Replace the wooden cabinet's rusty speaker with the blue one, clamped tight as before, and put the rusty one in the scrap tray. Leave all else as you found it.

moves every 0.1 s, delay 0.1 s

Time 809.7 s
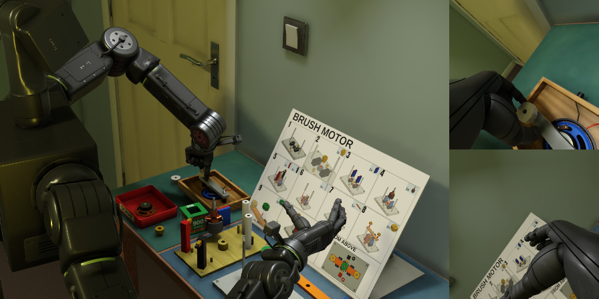C527 R540659505498484599600499501081t513490603i518589604m503590605r489590602l476588586e471682406 L485708625500600499529499404022t512485604i513437605m506464562r492466556l482467550e431621619

hold
hold
hold
L498500499t501498500i500502500
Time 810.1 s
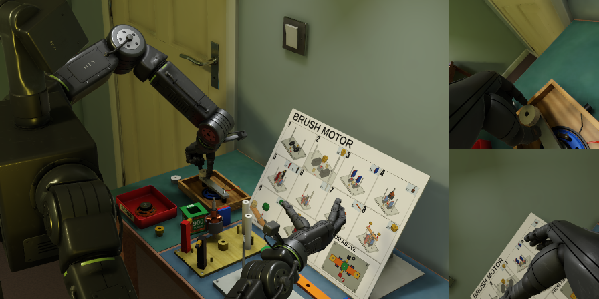C527 R540659505498484599600499502081t513490603i518589604m503590605r489590602l476588586e471682405 L485707626500600500548500412022t512485604i513437605m506464562r492466556l482467550e436619616

Lt501495500i500505500
L498500500500501500500t500496500i500505500
L498499500500502500500t500496500i500505500
L499499500500505500500t500497500i500505500
L499499500500510500500t500497500
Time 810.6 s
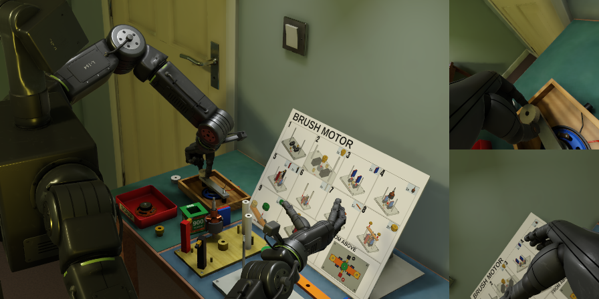C527 R540659505498484599600499502081t513490603i518589604m503590605r489590602l476588586e471682405 L485707626500600500547500412015t513480604i513442605m506464562r492466556l482467550e436619616

L499500500500524500500t500497501i500501500
L499501500500540500500t500498500i500505499e481490509
L499502499499554500500t500491498i501512497m500500499r500500498l500500499e465498519
L499502499499561500500t501484495i503518494m500500497l501500498e449514528
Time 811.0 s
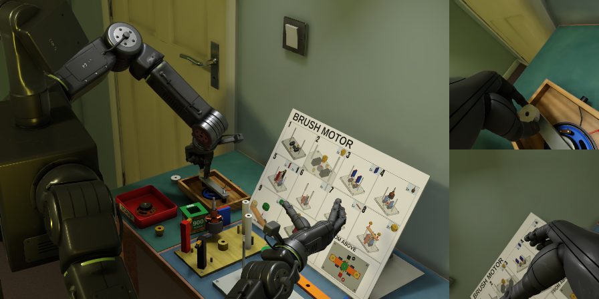C527 R540659505498484599600499502081t513490603i518589604m503590605r489590602l476588586e471682405 L485707626500600500527501404012t513479605i513444606m506464562r491466556l482467550e433617617

L499502498499565500500t501483494i503519493r500500498e434530533
L499502499500566499500t500485495m500500497r500500498l501499498e425540531
L499501499500567499500t500486496i503518494m500500497r500500498l501500498e426543523
L498501500500566499500t501485495i504520493r500500498l500500498e432538515
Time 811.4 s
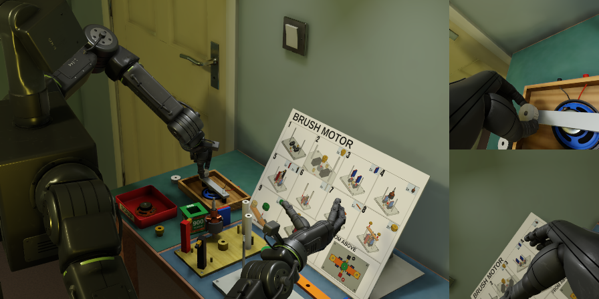C527 R540659505498484599600499502081t513490603i518589604m503590605r489590602l476588586e471681406 L485708625499600499468499405010t513476604i512444605m506464559r492466553l482467548e415623626

L498501501500566499500m500500497r500500498l500500498e444528508
L498501501500566499500
L498501501500562499500t504484495m500500498r500500498l500500498e478507501
L499501501500558498500
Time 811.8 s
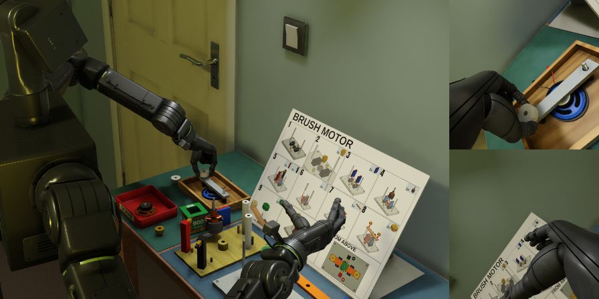C527 R540659505498484599600499502081t513490603i518589604m503590605r489590602l476588586e471681406 L485708625498600500408498460010t511476604i515445605m506464555r492466551l482467546e397632630

Re501500500 L500501501499554498500m500499498r500499498l500499498e499512500
L500501501499552498500
L500501501498555499500
L500501500498560499500r500499498l500499499
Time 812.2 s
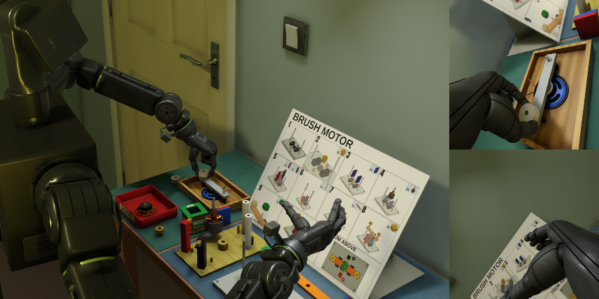C527 R540659505498484599600499502081t513490603i518589604m503590605r489590602l476588586e471681405 L485708625498600501402498521010t513477604i515445605m506463553r492465549l482466543e395635630

L500501500498564499500
L500501499497566499500
L500500499497554499500
L500500498498534500500e533504494
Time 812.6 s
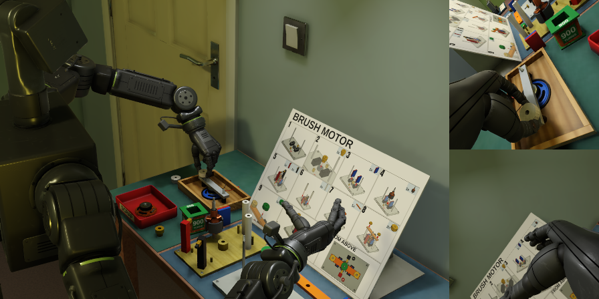C527 R540659505498484599600499502081t513490603i518589604m503590605r489590602l476588586e471681405 L485708626499600502437498577010t514477604i515445605m506463553r492464547l482465542e404641629

L499500499499516500500
L499500499
hold
hold
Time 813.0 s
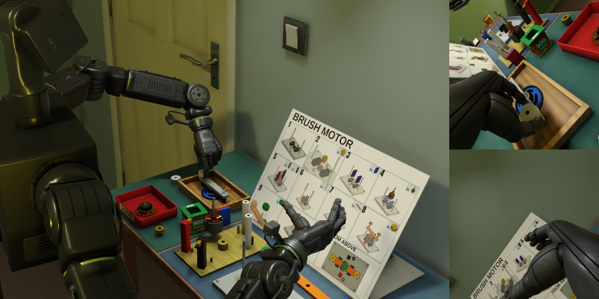C527 R540659505498484599600499502081t513490603i518589604m503590605r489590602l476588586e471682405 L485708626500600501462499593011t514477604i515445605m506463553r492464547l482465542e412642628

L499499500t501488497i500514496
L498498500t501496499i500504499
L498498500499497500500t500501500i500499500
L499498499499492500500t500501500i501499500
L499499499500478500500t500502500i501499500
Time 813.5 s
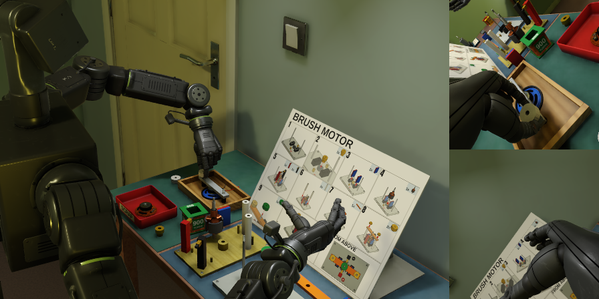C527 R540659505498484599600499502081t513490603i518589604m503590605r489590602l476588586e471681405 L485708626500600500461500592013t514479604i515443606m506463553r492464547l482465542e411641628

L499499499500462500500t500502500i500498500
L498499500501446500500t500505500i500495500m500500502r500500501l500500501
L498499500501436500500i499495500m500500505r500501503l500501503e458485505
L499498499500435499500t499503500i498496499r500503504l500502505
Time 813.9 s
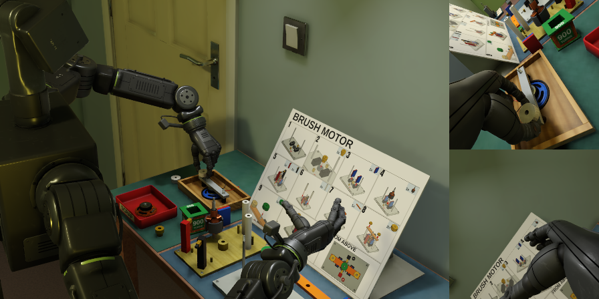C527 R540659505498484599600499502081t513490603i518589604m503590605r489590602l476588586e471681405 L485708626499600501433498574017t514481604i515441606m506463553r492464547l482465543e403640629

L500498498499440498500m500500505r500501505l500501503
L500498496499444497500i498499500m500500505
Re501500500 L500498496499444498500r500500502l501500501e489503500
L500498497500442498500r500500502e497512499
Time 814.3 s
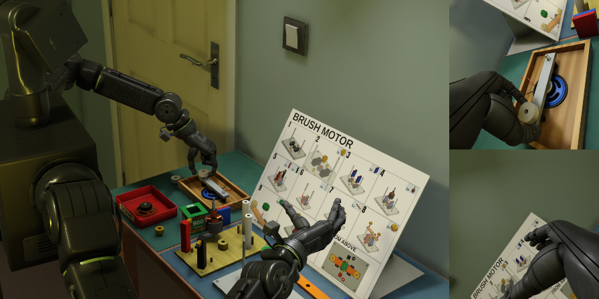C527 R540659505498484599600499502081t513490603i518589604m503590605r489590602l476588586e471681405 L484708626497600501400497508022t513484604i513437605m506463561r492466553l481467547e394635630

L501497500501437498500l500500501
L502497502502431497500r500500502l500500501
L502497502502427497500l500501502e538506498
L502498501502425498500e554499495
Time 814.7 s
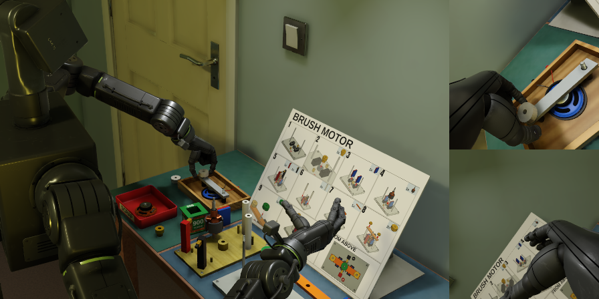C527 R540659505498484599600499502081t513490603i518589604m503590605r489590602l476588586e471681405 L484708625498600499418497443022t513484604i512437605m506463562r492466555l482467548e395639630

Re501500500 L501499499502427499500l500500501e568477490
L500499499502430500500e579454481
Re499503502 L499497501503431501500e584441470
L498495504503429502500e582444460
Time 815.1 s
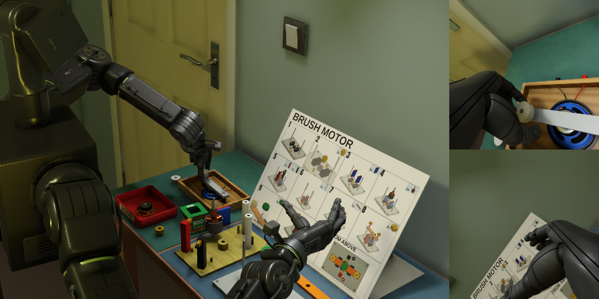C527 R540659505498484599600499501081t513490603i518589604m503590605r489590602l476588586e471681405 L485709624501600497483497402022t513484604i512437605m506463562r492466555l482467549e413634628

L498493505503437502500e565458461
L499493504503456501500e543476471
hold
L499497501
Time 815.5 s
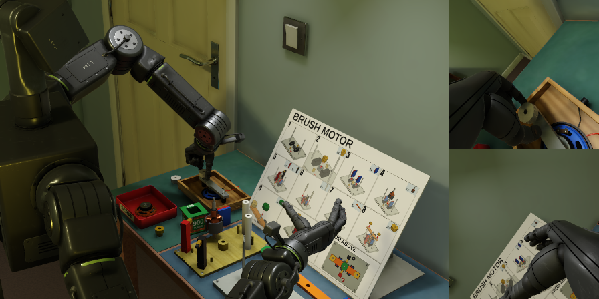C527 R540660505498484599600500502081t513490603i518589604m503590605r489590602l476588586e471682406 L485708625500600500544500410022t513484604i512437605m506463562r492466555l482467549e434620617

hold
hold
Lt499499500i500503500
L498500501t499496501i500506500
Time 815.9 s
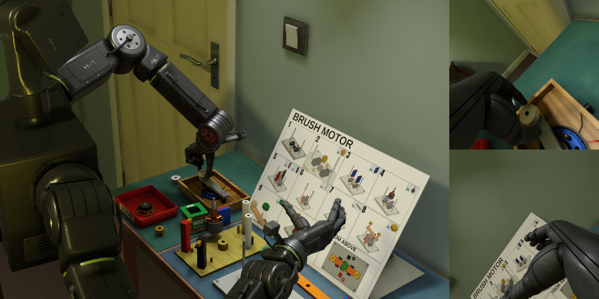C527 R540659505498484599600499502081t513490603i518589604m503590605r489590602l476588586e471682406 L485707625500600500548500412022t513484604i512437605m506463562r492466555l482467549e437619616

L498500501500501500500
L498500501500502500500t500496500i500506500
L498499500500505500500t500494500i500505500
L499499500500510500500t501494499i501506499
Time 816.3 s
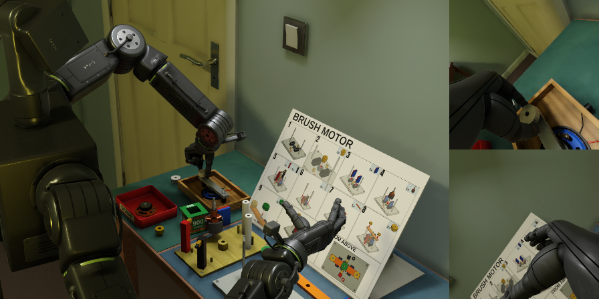C527 R540659505498484599600499502081t513490603i518589604m503590605r489590602l476588586e471682406 L484708626500600500547500412014t512480605i512443606m506463562r492466555l482467549e436619616

L499500500500524500500t501488497i502511497m500500498r500500498l501500499
L499501500500540500500t502482494i503518493m500500497l501500498
L499501499499554500500i503517494r500500497e463503521
L499502498499562500500m500500497l501500498e445518530
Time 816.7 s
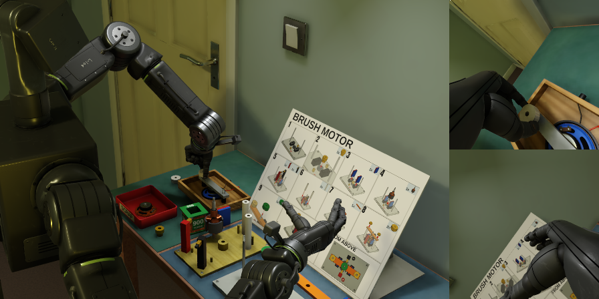C527 R540659505498484599600499502081t513490603i518589604m503590605r489590602l476588586e471682406 L484708626500600500520501402011t513478604i513445605m506463560r492466554l482467548e433617617

L500501498499565500500t501482494i503517494r500500498l500500498e432533533
L500501499499566499500i502519493m500500497r500500498e426541529
L499501500500566499500t501484495i502519493r500500498l500500498e428542521
L499501501500566499500e436533513
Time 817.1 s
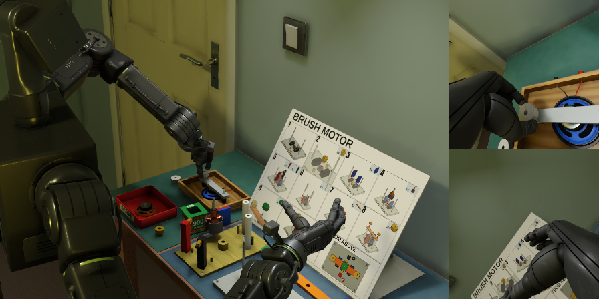C527 R540659505498484599600499502081t513490603i518589604m503590605r489590602l476588586e471682406 L485708625499600499459499409010t512476604i513444605m506463557r492466551l482467546e414624627

L498501501500567499500m500500498r500500498l500499498e447524507
L498501500500566499500
L499501500500562498500e479504500
L499501501499557498500m500499498r500499499l500499499
